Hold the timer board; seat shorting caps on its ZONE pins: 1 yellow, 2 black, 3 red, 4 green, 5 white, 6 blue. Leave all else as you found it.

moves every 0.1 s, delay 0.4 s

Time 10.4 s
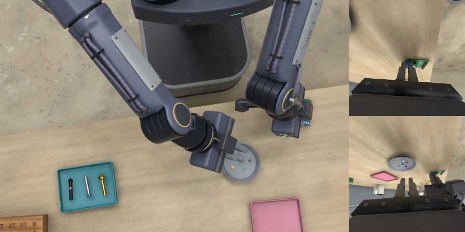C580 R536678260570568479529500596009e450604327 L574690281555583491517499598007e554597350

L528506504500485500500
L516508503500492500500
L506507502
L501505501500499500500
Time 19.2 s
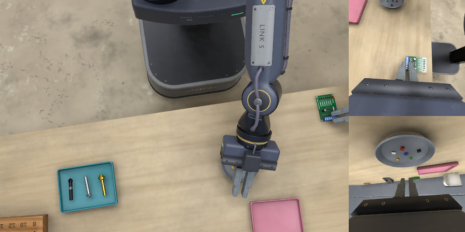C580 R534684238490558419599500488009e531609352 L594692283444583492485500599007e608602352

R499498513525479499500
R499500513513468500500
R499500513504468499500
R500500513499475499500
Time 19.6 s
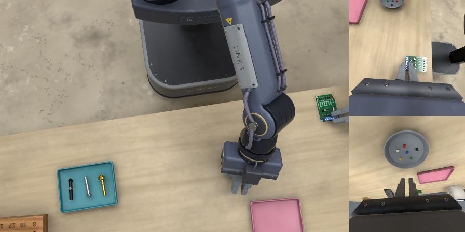C580 R534684242495588452600501491009e505602334 L594692283444583491485500599007e608602352

R500500512495486498500
R500501512494494497500
R499506510495499498500
R499510507496500498500
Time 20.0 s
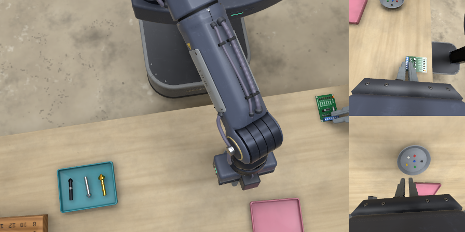C580 R534684248512594469593500536009e491599330 L594692283444583491485500599007e608602352

R500510504 L499500501
R499507502
R499503501
hold
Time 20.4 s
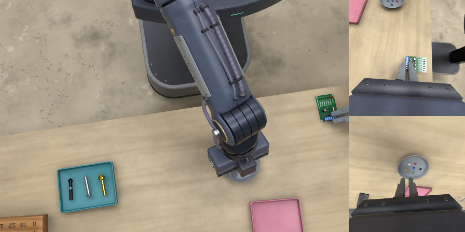C580 R534686252517591463591500541009e489596334 L594692283444583491485500599007e608602352

hold
R499500501
R499502501
R499504500
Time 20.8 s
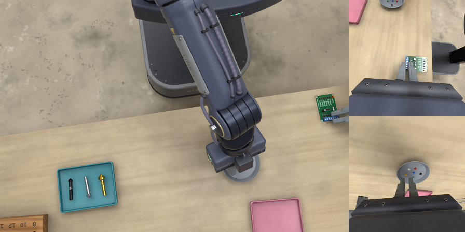C580 R534689252518591462591499541009e489596333 L594692283444583491485500599007e608602352

R499505500
R499505500
R499505501
R499504501
R499502501
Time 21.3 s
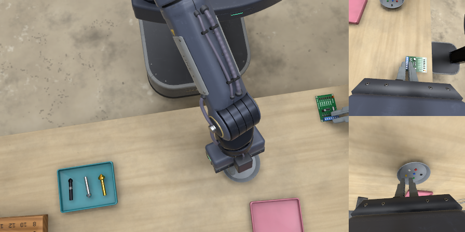C580 R534690252518591462591499541009e489597333 L594692283444583491485500599007e608602352

hold
hold
R500499501500500500490
hold
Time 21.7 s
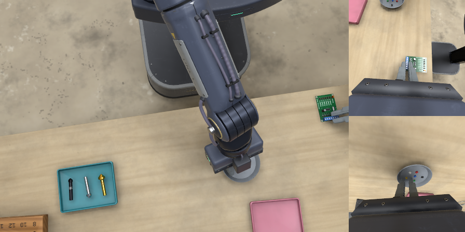C580 R534693252518591462591499541009e489598332 L594692283444583491485500599007e608602352

hold
R499500500
hold
hold
hold
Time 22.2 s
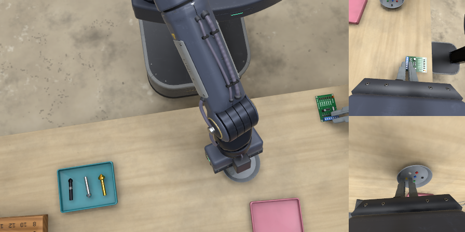C580 R534693252518591462591499541004e490598332 L594692283444583491485500599007e608602352

hold
R499498501
R499496501499499500500
R500494501499493500500
R500495502500486500500
R499497502500476500500
R500499502500467500500
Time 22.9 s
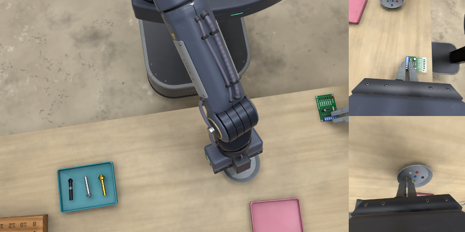C580 R533692252518591462591500541004e489597332 L594692283444583491485500599007e608602352

R500499502500462500500
R501499503500462500500
R501499503500462499500
R500500503500462499500
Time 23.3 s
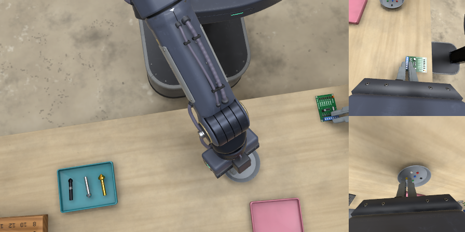C580 R534691252530591470571500571004e478600327 L594692283444583491485500599007e608602352

R500500502500463500500
R501500502500467500500
R501502502500478500500
R499503502500489500500
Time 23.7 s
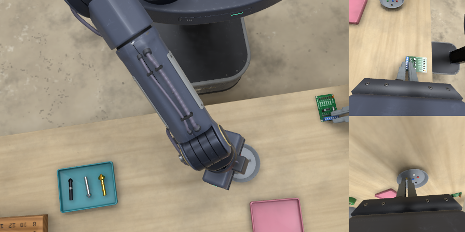C580 R534691253542590491520500598004e467609318 L594692283444583491485500599007e608602352

R499503502
R500503501500499500500
hold
R500500501500500500510
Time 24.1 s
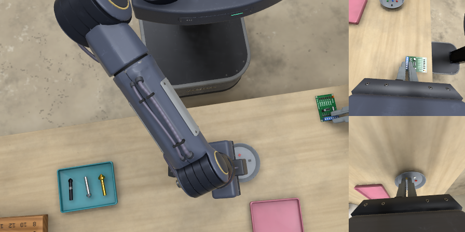C580 R535692254542590507486500599004e467616312 L594692283444583492485500599007e608602352

R499500501500500500505
hold
hold
hold
hold
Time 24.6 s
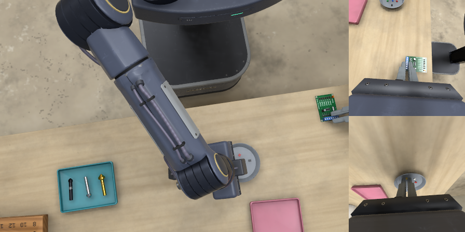C580 R535693254542590507485499599004e467617312 L594692283444583491485500599007e608602352

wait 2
R500494501
R500487501
R500481501499500501500
R500479500499500502500
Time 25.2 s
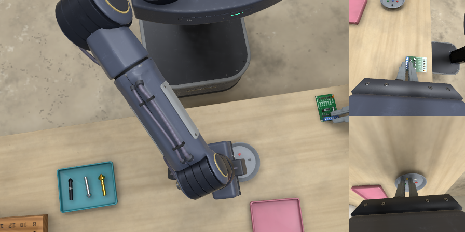C580 R535693254542590507485499599009e467617312 L594692283444583491485500599007e608602352

R499486500499500504500
R498494501499501506500
R499498501500507507500
R499499501500514506500
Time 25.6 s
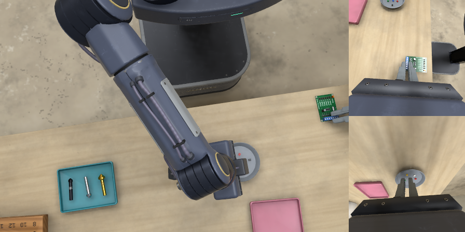C580 R535686254541591506485500599009e468614313 L594692283444583491485500599007e608602352

R499500501500526504500
R498499501500538502500
R498499501500543500500
R499499501499543500500
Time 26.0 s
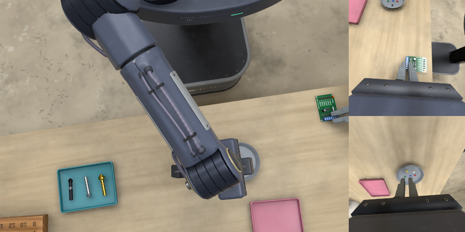C580 R534685254533594503492499600009e472611316 L594692283444583491485500599007e608602352

R499499501500544500500
R498499501500544500500
R498500500500545500500
R499499501500544500500
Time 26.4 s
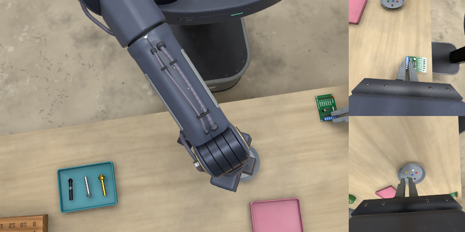C580 R534685254527595486548499588009e476602324 L594692283444583491485500599007e608602352

R499499501500544500500
R498499501500545500500
R498499501500545500500
R498499501500545500500
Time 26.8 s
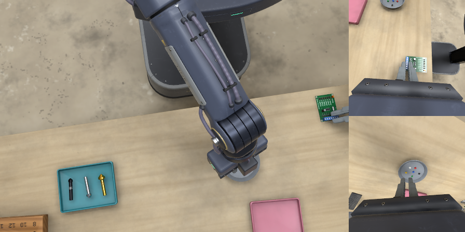C580 R533685254512595472592500539009e488598331 L594692283444583491485500599007e608602352

R498500500500545500500
R498500500500544500500
R498500501499544500500
R498500501499543501500
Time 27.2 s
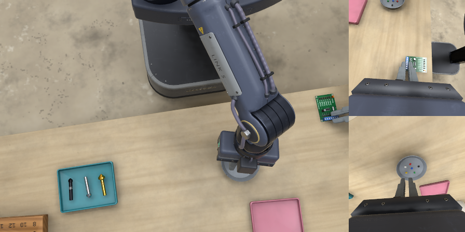C580 R533684254492595471596500472009e503600335 L594692283444583491485500599007e608602352

R498500501499541503500
R498500501498536506500
R498500501496523513500
R498500501495509519500
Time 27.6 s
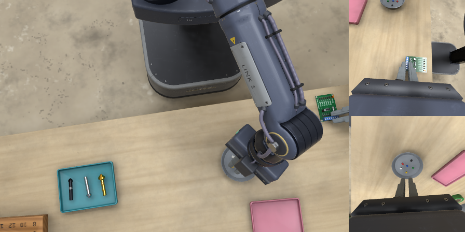C580 R532684254475595482557500418009e515610332 L594692283444583491485500599007e608602352

R499504501496502520500
R498507501497500518500
R498509501498500512500
R498507500
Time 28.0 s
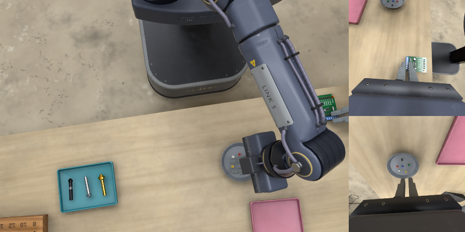C580 R532685254455589493516500401009e524623327 L594692283444583492485500599007e608602352

R498504500500500501500
hold
hold
hold
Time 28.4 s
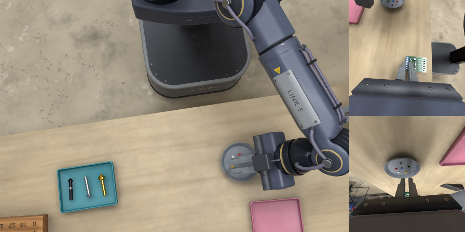C580 R532688254437577490515499401009e530632327 L594692283444583492485500599007e608602352

R499500501
R499501501
R499504501
R498505501500499500500
R498505501
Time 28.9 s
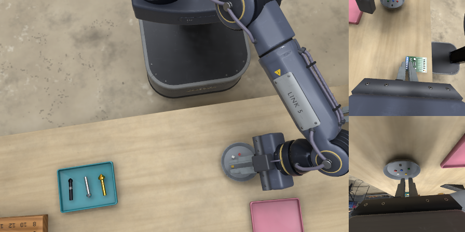C580 R532689254436576490515500401009e530632327 L594692283444583492485500599007e608602352

R499505501
R499504501
R498502501
hold
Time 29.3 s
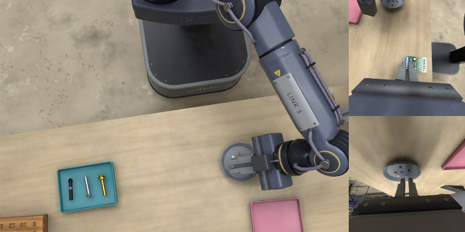C580 R531691254436576489516500401009e530632327 L594692283444583492485500599007e608602352

hold
R499499501500500500491
hold
R499500501
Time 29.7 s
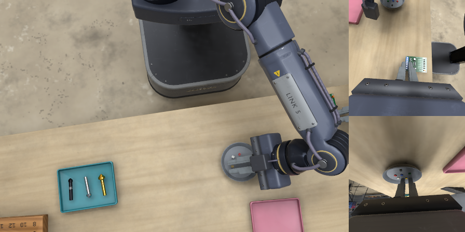C580 R531692254436576489516500401009e530633327 L594692283444583492485500599007e608602352

hold
hold
hold
hold
hold
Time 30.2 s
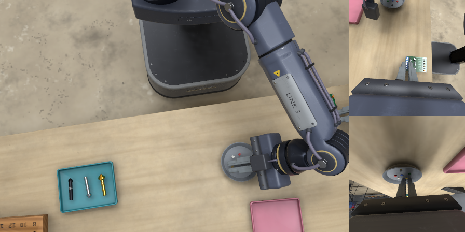C580 R531692254436576489516500401004e530633327 L594692283444583491485500599007e608602352

R499494501
R500487501500500499500
R505482504501500495500
R513481508502500489500
R528488516503500478500
R544495523505500466500
R553499528507500460500
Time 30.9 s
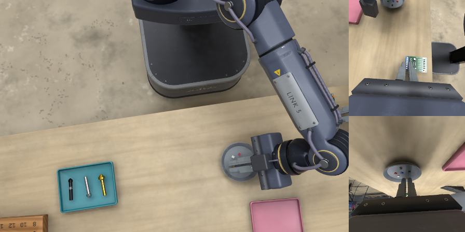C580 R532689254437577490516500401004e529630327 L594692283444583492485500599007e608602352

R558499531507500456500e471463509
R559500531507500455500e467468506
R559499531508500455500e464476498
R558499530508501455500
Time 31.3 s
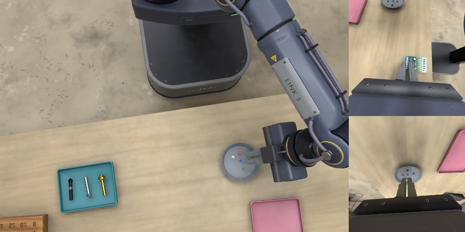C580 R547685262471596495516500401004e521616331 L594692283444583491485500599007e608602352

R552501526506501460500
R537507519504501470500
R521512512503501481500
R509512506501500491500
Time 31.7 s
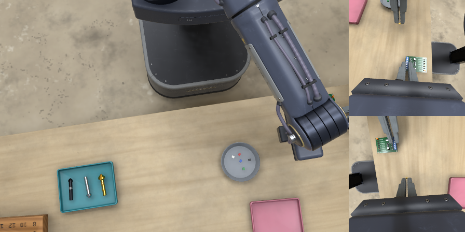C580 R573685275537593506516500401004e507605332 L594692283444583492485500599007e608602352

R502510502
hold
R499502501
R499500501
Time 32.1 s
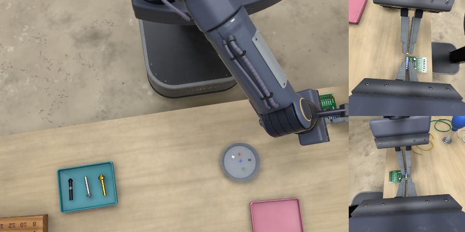C580 R588689283569572511515500401004e500607325 L594692283444583492485500599007e608602352

hold
hold
R499500500
R499501500500501500500
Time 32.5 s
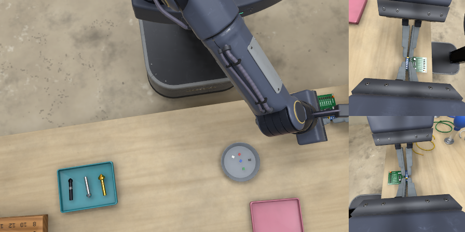C580 R588691283570571511515500401004e500608324 L594692283444583492485500599007e608602352

R498503501
R498503501
R498503501500501500500
R499502501
hold
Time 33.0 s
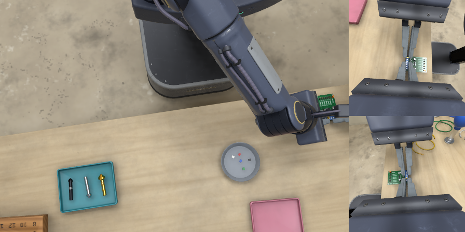C580 R588691282570571510514500401004e500608324 L594692283444583492485500599007e608602352

hold
R499500501500500500509
R499500501500500500510
R499500501500500500506
